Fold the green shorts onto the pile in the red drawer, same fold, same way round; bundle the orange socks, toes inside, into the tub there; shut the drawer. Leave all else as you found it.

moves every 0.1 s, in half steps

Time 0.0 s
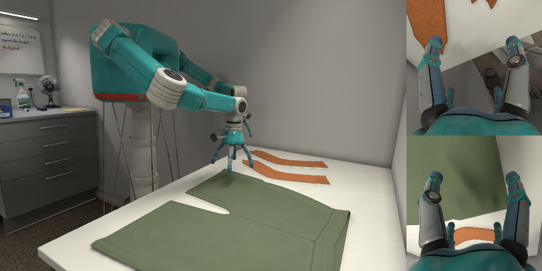C512 R530573475500600500523500597126t500427623i572500623m500572623r428500623e475503429 L545565569500600500478500402126t500573623i573500623m500427623r427500623e516503634

R498498501 L498498501
B496500500
B486500500
B473500500
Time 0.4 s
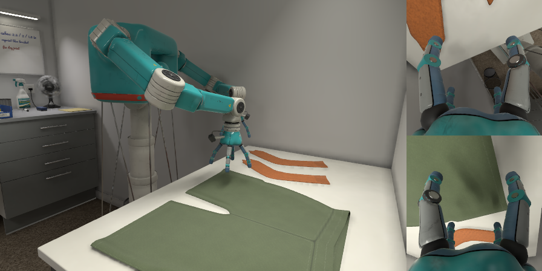C512 R527573476499600500523500597126t500427623i572500623m500572623r428500623e473503430 L542565570499600500478500402126t500573623i573500623m500427623r427500623e513503635

B461500500
B451500500
R497496500 L497496500 B443500500
B440500500
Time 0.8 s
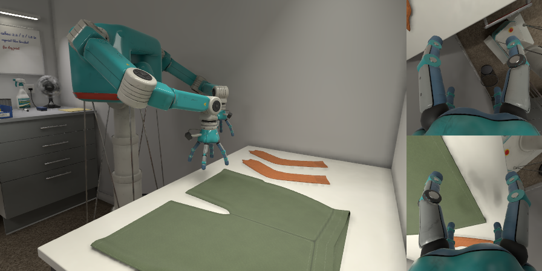C512 R504573481500600500523500597126t500427623i572500623m500572623r428500623e452503435 L520565575500600500478500402126t500573623i573500623m500427623r427500623e493503640

B440500500
B443500500
B449500500
B460500500
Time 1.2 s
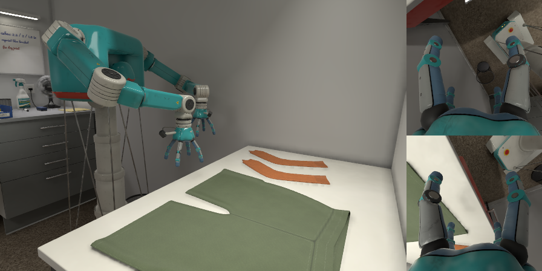C512 R481572486500600500523500597126t500427623i572500623m500572623r428500623e429503440 L497565580500600500478500402126t500573623i573500623m500427623r427500623e470503645

B472500500
B485500500
B493500496
B493500484
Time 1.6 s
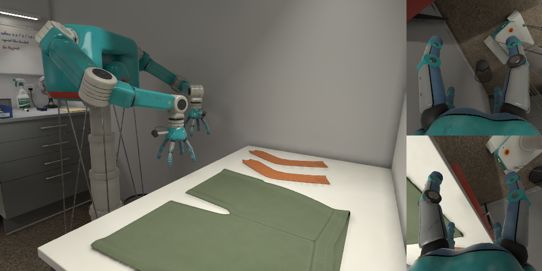C512 R476573487500600500523500597126t500427623i572500623m500572623r428500623e421503442 L492565581500600500478500403126t500573623i573500623m500427623r427500623e462503647

B489500468
R492494499 L492494499 B484500454
B479498443
R497498500 L499498498 B476497431
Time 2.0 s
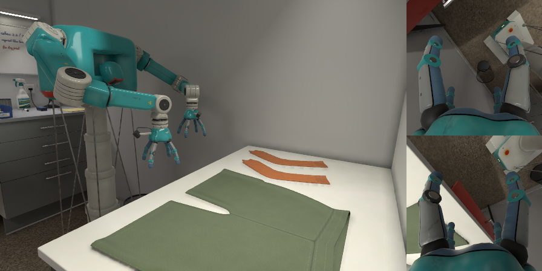C512 R459572480500600500535500594126t500427623i572500623m500572623r428500623e403503441 L486565571500600500466500406126t500573623i573500623m500427623r427500623e465503640

R499498498 L502498499 B474497419
B473496410
B474494406
L500498500 B475493407
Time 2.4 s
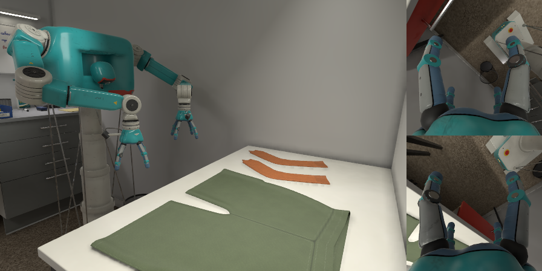C512 R434572470500600500551500586126t500427623i572500623m500572623r428500623e372503443 L477565555500600500450500414126t500573623i573500623m500427623r427500623e469503628

B477491413
B481489423
B486487437
B491486454
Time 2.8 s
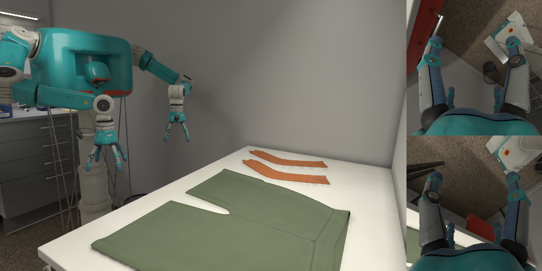C512 R415572465500600500563500577126t500427623i572500623m500572623r428500623e347503447 L470565542500600500437500422126t500573623i573500623m500427623r427500623e472503615

R503500500
L501500502
R503498503 L501498504
hold
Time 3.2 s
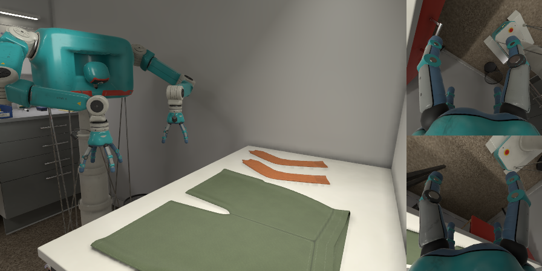C512 R412573464500600501566500575126t500427623i572500623m500572623r428500623e342503449 L469565539500600500435500424126t500573623i573500623m500427623r427500623e474503611

hold
hold
hold
hold
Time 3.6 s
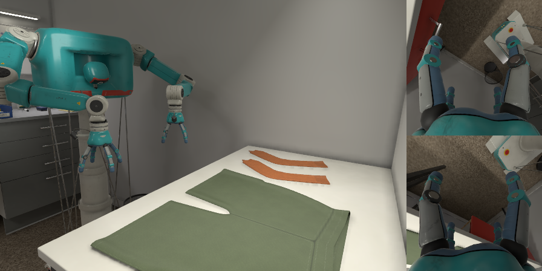C512 R411573464500600500566500575126t500427623i572500623m500572623r428500623e341503450 L469565539500600500435500424126t500573623i573500623m500427623r427500623e474503611

hold
hold
B500500500
R500496500 L500502500
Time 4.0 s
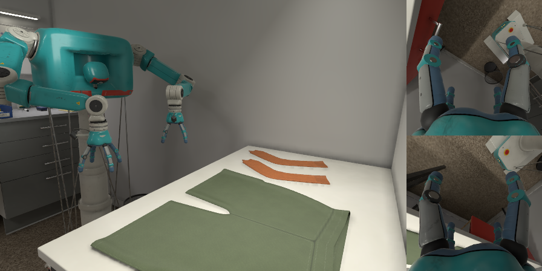C512 R410573464500600500566500575126t500427623i572500623m500572623r428500623e341503450 L469565539500600500434500425126t500573623i573500623m500427623r427500623e474503611

Re499506496 L496508501e506502498
R500496503e500512494 L498514504e507506499
R503498500e500514494 L501520502e506514500
Re502514493 L501522502e506518500
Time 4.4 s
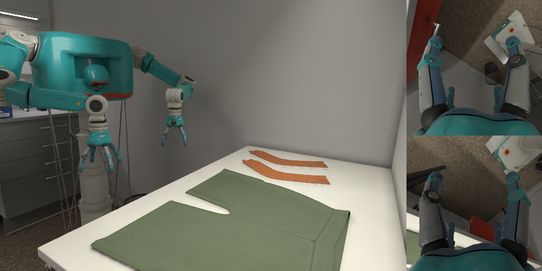C512 R411573464500600500566500575126t500427623i572500623m500572623r428500623e341505449 L469569539500600500434500425126t500573623i573500623m500427623r427500623e475505610

R500494503e501518492 L500528503e504524499
Re499520490 L498530501e504528499
Re499522490 L498534501e504532499
Re499524490 L498538501e504534499
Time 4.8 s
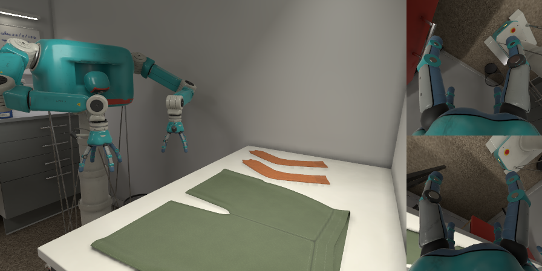C512 R411572464500600500566500575126t500427623i572500623m500572623r428500623e341509447 L469577540500600500435500424126t500573623i573500623m500427623r427500623e476511610

Re499522490 L498538501e503534497
Re499522490 L497538500e503534497
R496498501e499522490 L497540500e502536496
R497498500e499522490 L499540498e502536496
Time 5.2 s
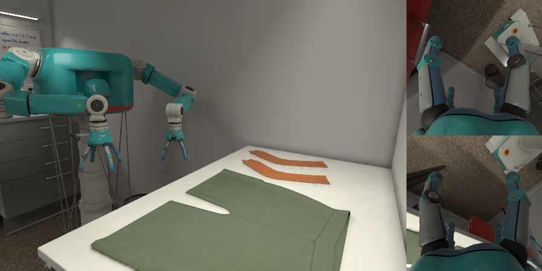C512 R411572464500600500566500575126t500427623i572500623m500572623r428500623e341514444 L469587540500600500435500424126t500573623i573500623m500427623r427500623e477518610

Re501522492 L499536498e503534497
Re501522492 L498534501e504534499
Re503522492 L498530501e506534500
Re503522492 L498526501e504530499
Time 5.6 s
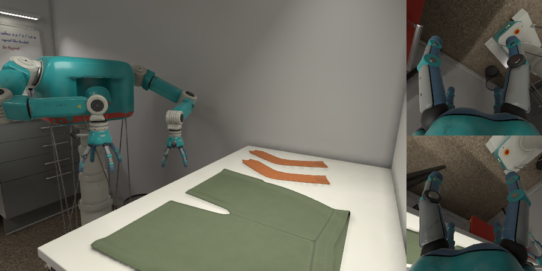C512 R411572464500600500566500575126t500427623i572500623m500572623r428500623e341519442 L469594539500600500435500424126t500573623i573500623m500427623r427500623e477526610

R498498501e502518493 L500522500e504524499
Re502512496 L501518502e502518499
L498512501e502512499
R498500501 L498506501e502504499
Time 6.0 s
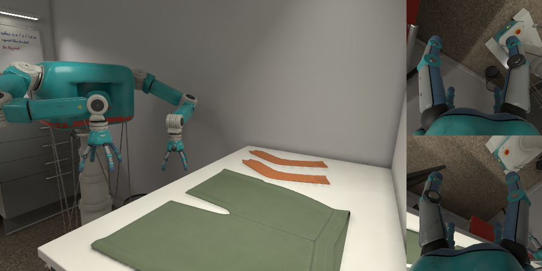C512 R411572464500600500566500575126t500427623i572500623m500572623r428500623e342522441 L469598539500600500435500424126t500573623i573500623m500427623r427500623e478530609

R498500501
hold
hold
hold
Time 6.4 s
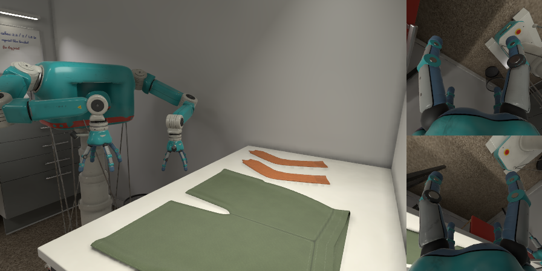C512 R411572464500600500566500575126t500427623i572500623m500572623r428500623e342522441 L469598539500600500435500424126t500573623i573500623m500427623r427500623e478530609

L493502498497500503500
L482504492494500508500
L467508480487498516500
L451512471480496523500
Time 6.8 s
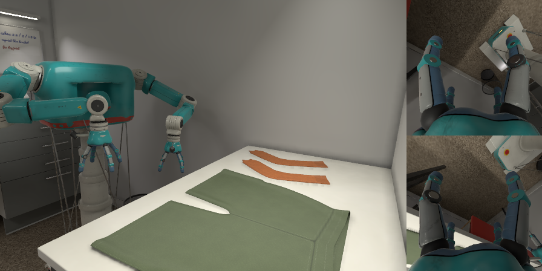C512 R411573464500600500566500575126t500427623i572500623m500572623r428500623e342522441 L464600536491599493436489424126t500573623i573500623m500427623r427500623e477532610

L438512461474494528500
L427508452467492536500
L422502443461486541500
L425490438456480543500
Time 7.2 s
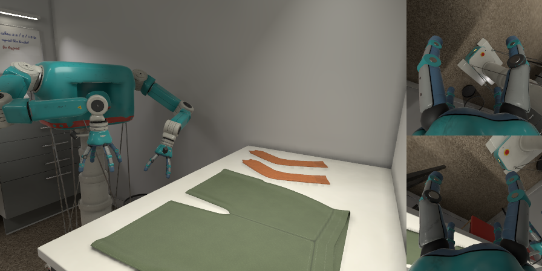C512 R411573464500600500566500575126t500427623i572500623m500572623r428500623e342522441 L447602524467588467450454427126t500573623i573500623m500427623r427500623e472541612

L433476434451474547500e463554524
L447466432449466549500e457554526
L468456435448456547500e449558530
L495450441448448547500e441558535
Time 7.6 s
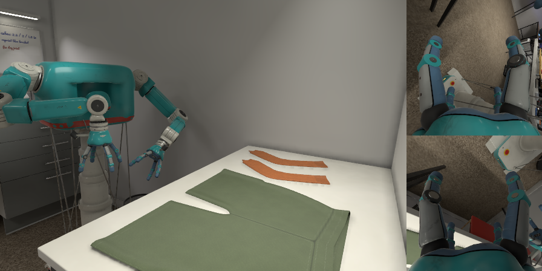C512 R411573464500600501566500575126t500427623i572500623m500572623r428500623e342522441 L438593509456553428493418443126t500573623i573500623m500427623r427500623e463553618

L526452457450440546500e435556538
L557460475456432543500e430552539
L581474496461426541500e426550540
L599490520467420539500e425544538
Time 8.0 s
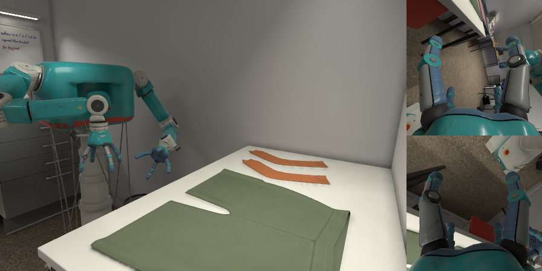C512 R411573464500600500566500575126t500427623i572500623m500572623r428500623e342522441 L453586504491517402542411481126t500573623i573500623m500427623r427500623e449564626

L608508547476418534500e425538538
L610526569484420530500e424530534
L601540587489422528500e427526531
L587552602495426525500e430522529
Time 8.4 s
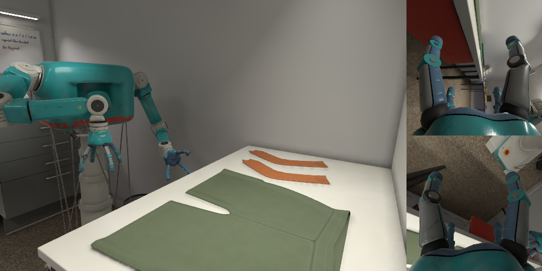C512 R411573464500600500566500575126t500427623i572500623m500572623r428500623e342522441 L477593520546510412560423522126t500573623i573500623m500427623r427500623e433570634

L572556609501432523500
L554556606504440520500
L539552598504450517500
L525544584506460513500
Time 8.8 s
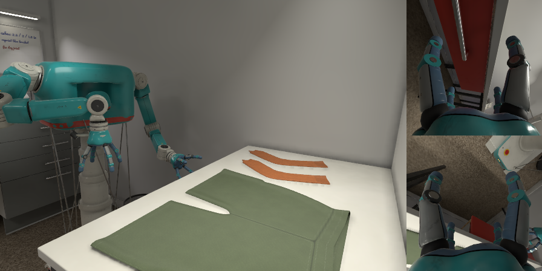C512 R411573464500600500566500575126t500427623i572500623m500572623r428500623e342522441 L489606543575521438557431545126t500573623i573500623m500427623r427500623e421573639

L515530564505472509500
L508518540504482507500
L503508519
L500500506500498500500
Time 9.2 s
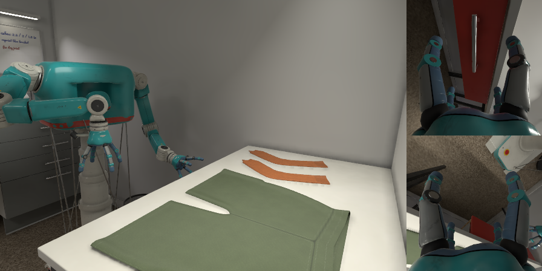C512 R411573464500600500566500575126t500427623i572500623m500572623r428500623e342522441 L491610551581526447554432549126t500573623i573500623m500427623r427500623e417573641

hold
hold
hold
hold
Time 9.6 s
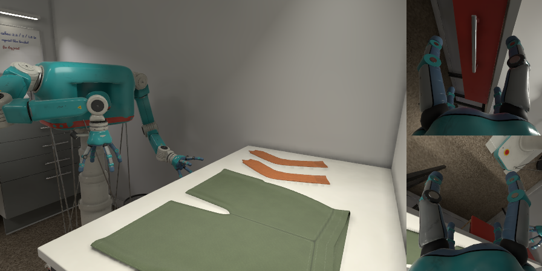C512 R411573464500600500566500575126t500427623i572500623m500572623r428500623e342522441 L491610551581526447554432549126t500573623i573500623m500427623r427500623e417573641

L499496498
L499494498
hold
hold
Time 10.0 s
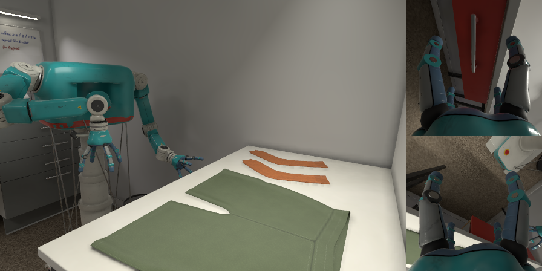C512 R411573464500600500566500575126t500427623i572500623m500572623r428500623e342522441 L491609551581526447554432549126t500573623i573500623m500427623r427500623e417573641

Lt500499500i499500500m500501500r501500500
L500498500t500491500i491500500m500509500r509500500
L503498500500498500500t500488500i488500500m500512500r512500500
L506498498t500489500i489500500m500511500r511500500
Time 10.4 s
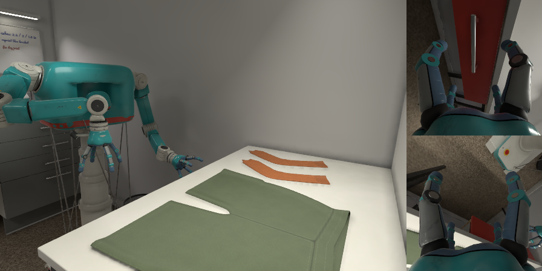C512 R411573464500600500566500575126t500427623i572500623m500572623r428500623e342522441 L491609551581526448554432550113t500563623i563500624m500437624r437500624e417573641

L509500495t500492500i489500500m500511500r511500500
L512502492t500494500i489500500m500511500r511500500
L515502493t500495500i489500500m500511500r511500500
L516502491t500495500i489500500m500511500r511500500
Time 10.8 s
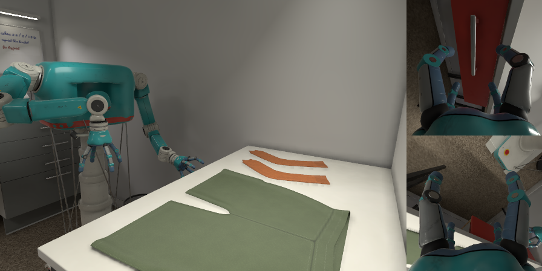C512 R411573464500600500566500575126t500427623i572500623m500572623r428500623e342522441 L494610549581526448553432550093t500555624i551500623m500449623r449500623e419574638

L518504490t500494500i489500500m500511500r511500500
L521504490t500492500i489500500m500511500r511500500
L522504489t500492500i488500500m500512500r512500500
L522504489t500491500i495500500m500505500r505500500
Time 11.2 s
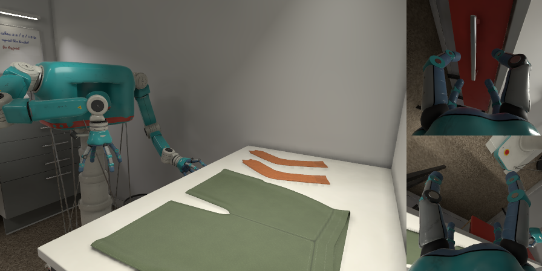C512 R411573464500600500566500575126t500427623i572500623m500572623r428500623e342522441 L499612546581526448553432550071t500546624i538500624m500462624r462500624e422574635

L522504489t500492500i495500500m500505500r505500500
L523504490t500489500i497500500m500503500r503500500
L524504488t500494499i487500497m500513497r513500497
L522506489i498500500m500502500r502500500
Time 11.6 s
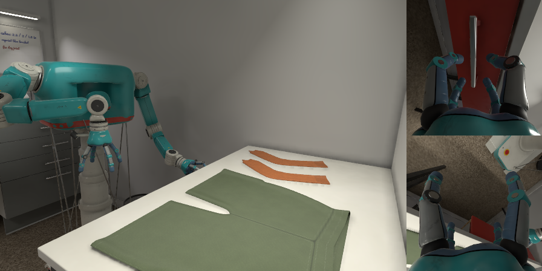C512 R411573464500600500566500575126t500427623i572500623m500572623r428500623e342522441 L504613544581526448553432550054t500536623i531500623m500469623r469500623e426574631

L522504489t500493498i491500498m500508498r509500498
L521504490t500498500i504500501m500496501r496500501
L519504489
L516502491501500502500
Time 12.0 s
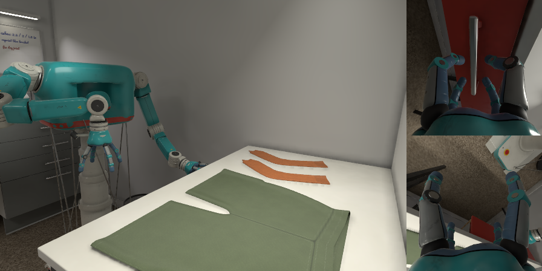C512 R411573464500600500566500575126t500427623i572500623m500572623r428500623e342522441 L509614541581526448553432550053t500534623i532500623m500468623r468500623e429573626

L515502493
L515502495
L510500494
L506500498
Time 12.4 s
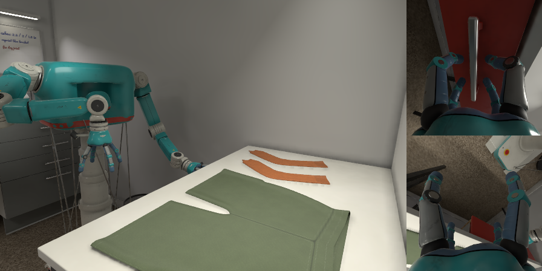C512 R411573464500600500566500575126t500427623i572500623m500572623r428500623e342522441 L512615540581526448554432550054t500534623i534500623m500466623r466500623e431573624

L503498497
hold
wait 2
Lt500496500i495500500m500505500r505500500
hold
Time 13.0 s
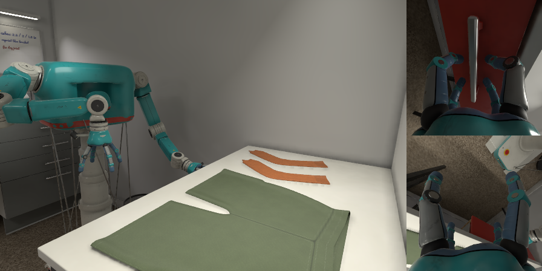C512 R411573464500600500566500575126t500427623i572500623m500572623r428500623e342522441 L512615540581526448554432550053t500533623i533500623m500467623r467500623e432573623

Lt500496500i495500500m500505500r505500500
Lt500496500i495500500m500505500r505500500
Lt500496500i495500500m500505500r505500500
Lt500496500i495500500m500505500r505500500
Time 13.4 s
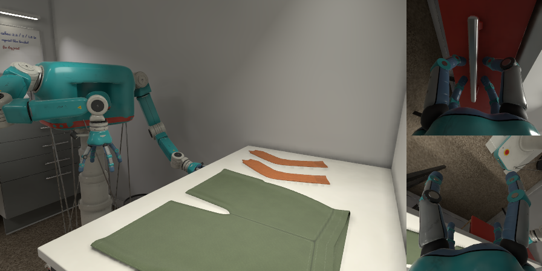C512 R411573464500600500566500575126t500427623i572500623m500572623r428500623e342522441 L512615540581526448554432550041t500528623i527500623m500473623r473500623e432573623

Lt500496500i495500500m500505500r505500500
Lt500496500i495500500m500505500r505500500
Lt500496500i495500500m500505500r505500500
Lt500496501i495500500m500506500r506500500
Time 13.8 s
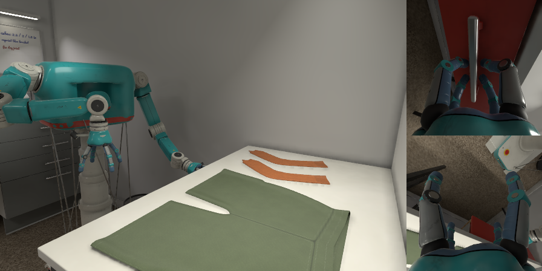C512 R411573464500600500566500575126t500427623i572500623m500572623r428500623e342522441 L512615540581526448554432550031t500523623i521500623m500479623r479500623e432573623

Lt500496501i494500500m500506500r506500500
Lt500495500i494500500m500506500r506500500
Lt500494500i494500500m500506500r506500500
Lt500494500i494500500m500506500r506500500
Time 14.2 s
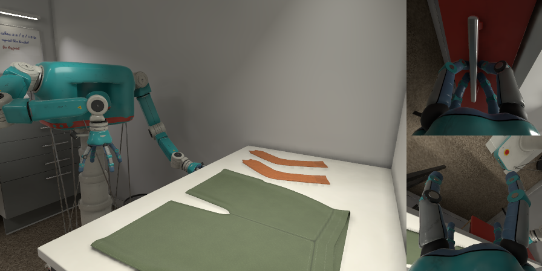C512 R411573464500600500566500575126t500427623i572500623m500572623r428500623e342522441 L512615540581526448554432550020t500518623i516500624m500484624r485500624e432573623

Lt500495500i494500500m500502500r506500500
Lt500494499i499500499r502500499
Lt500490494i484500491m500517491r515500491
Lt500482488i472500479m500530479r527500480
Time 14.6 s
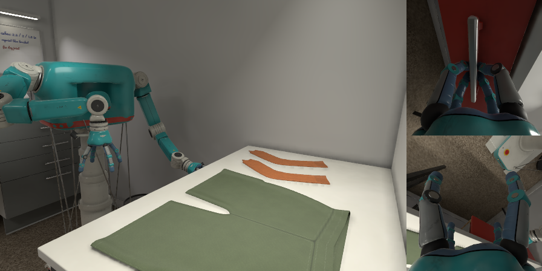C512 R411573464500600500566500575126t500427623i572500623m500572623r428500623e342522441 L512615540581526448554432550012t500513623i513500624m500487624r489500623e432573623

Lt500481487i469500477m500531477r528500479
Lt500482487i471500477m500529476r525500480
Lt500483487i473500477m500528476r525500478
Lt500482486i472500475m500529474r526500476
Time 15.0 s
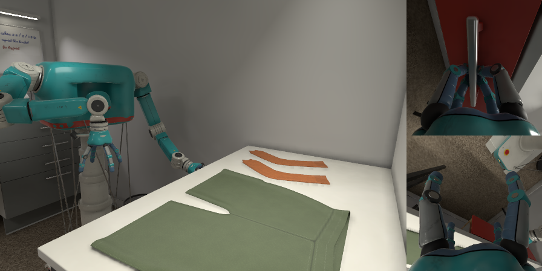C512 R411573464500600500566500575126t500427623i572500623m500572623r428500623e342522441 L513616540581527448554432550000t500507619i506500620m500494620r496500619e432573623

hold
hold
L493494504t500508504i501500504m500500503r497500505
L491494505
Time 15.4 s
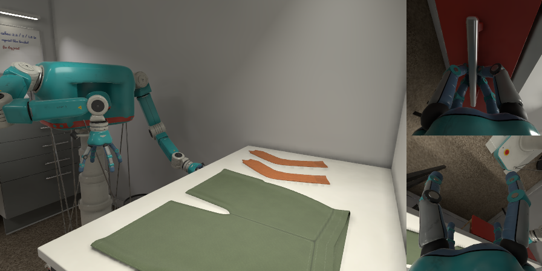C512 R411573464500600500566500575126t500427623i572500623m500572623r428500623e342522441 L512616540581527448554432550001t500508620i506500620m500493621r495500620e432573623

L490494506m500499502r499500503
L490494506t500502501i498500499m500502499
L487496509t500489494i482500488m500519488r516500489
L498496501t500479487i469500475m500531476r529500477
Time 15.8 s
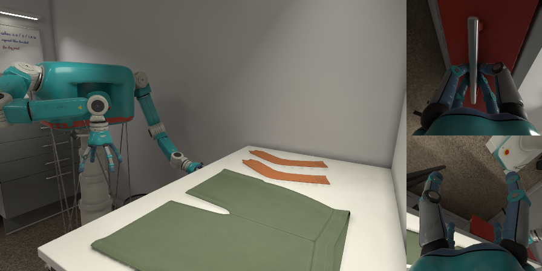C512 R411573464500600501566500575126t500427623i572500623m500572623r428500623e342522441 L511616541581526448554432550008t500512622i509500624m500491624r493500623e431573624

Lt500476482i464500466m500537466r534500467
Lt500481485i467500469m500534468r531500470
Lt500482486r531500471
Lt500482487i468500470m500533469
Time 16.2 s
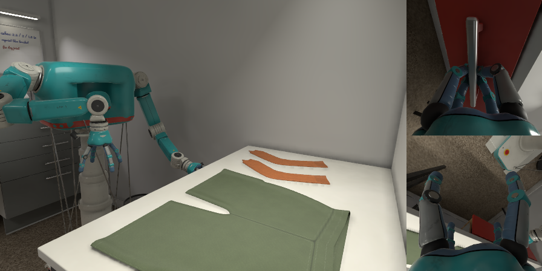C512 R411573464500600500566500575126t500427623i572500623m500572623r428500623e342522441 L512616540581527448554432550000t500507619i505500621m500494622r496500621e431573624

hold
L496494501
L494494502t500505503i498500500m500503499r501500500
L490494503t500495497i484500489m500518488r515500490
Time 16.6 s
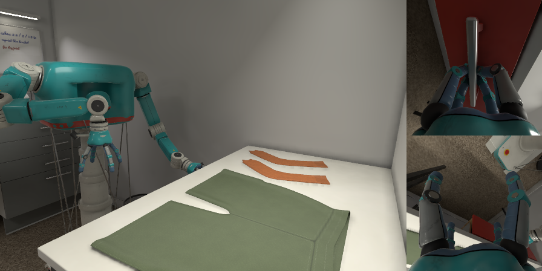C512 R411573464500600500566500575126t500427623i572500623m500572623r428500623e342522441 L512616540581527448554432550001t500507620i506500622m500493623r496500621e431573624

L485494507t500486489i472500476m500529475r527500477
L482494510t500480484i466500467m500535467r532500469
L478494514t500481486i467500469m500534468r531500471
L475494516
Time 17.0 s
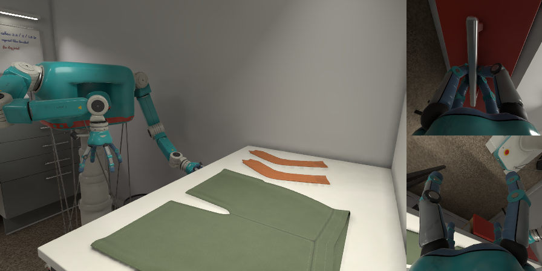C512 R411573464500600501566500575126t500427623i572500623m500572623r428500623e342522441 L509616542581527448554432550000t500507619i505500622m500494622r497500621e429573626

L472494516m500534469
L470494518
L467494520
L463494521
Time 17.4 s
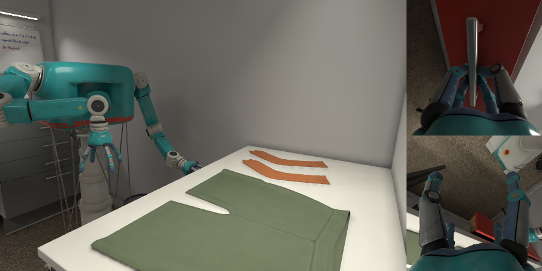C512 R411573464500600501566500575126t500427623i572500623m500572623r428500623e342522441 L504616545581527448554432550000t500507619i505500622m500494622r497500621e426574630

L461494523
L458494525
L457494526
L457494526
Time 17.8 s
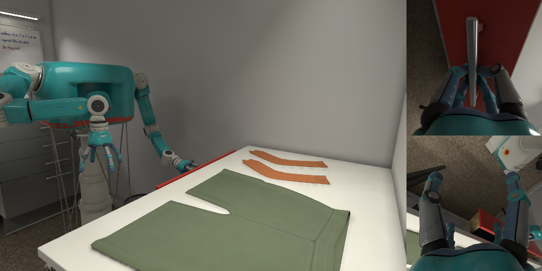C512 R411573464500600501566500575126t500427623i572500623m500572623r428500623e342522441 L497616550581527448554432549000t500507619i505500622m500494622r497500621e420574636

L457494526
L455494528
L454494529
L451494529
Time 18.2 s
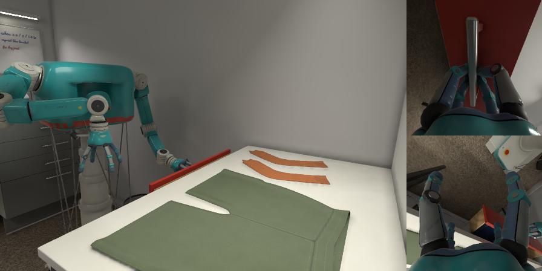C512 R411573464500600501566500575126t500427623i572500623m500572623r428500623e342522441 L489616555581527448554432549000t500507619i505500622m500494622r497500621e414573642

L451494529
L451494529
L451494529
L451494529
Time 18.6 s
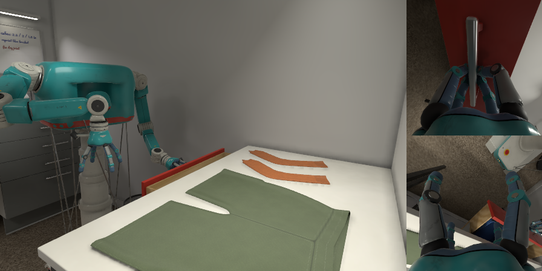C512 R411573464500600501566500575126t500427623i572500623m500572623r428500623e342522441 L480616561581527448554432549000t500507619i505500622m500494622r497500621e407572648

L451494529
L452494528
L455494528
L455494528
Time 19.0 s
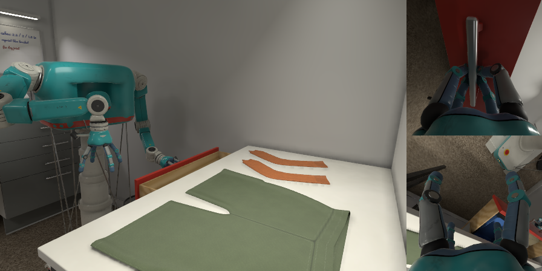C512 R411573464500600500566500575126t500427623i572500623m500572623r428500623e342522441 L472616566581527448554432549000t500507619i505500622m500494622r497500621e401569654

L454494526
L456494525
L458494525
L461494523
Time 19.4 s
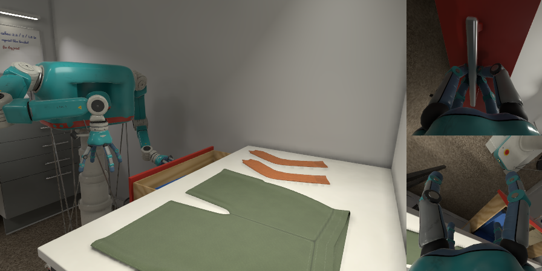C512 R411573464500600500566500575126t500427623i572500623m500572623r428500623e342522441 L464616571581527448554432549000t500507619i505500622m500494622r497500621e397567658

L463494521
L464494520
L466494519
L469494516
